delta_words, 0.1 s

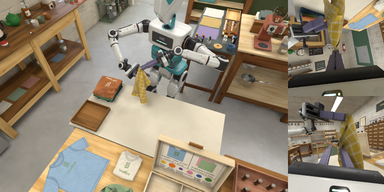R 17 941 974, 73 -14 -67, -63 24 -74, 36. L -8 824 947, -90 37 -22, 24 0 -97, 3. Base. Camera 2018, 0 76 64, 100 0 0

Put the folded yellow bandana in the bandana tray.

R right 5 down 1 away 5 L open 1
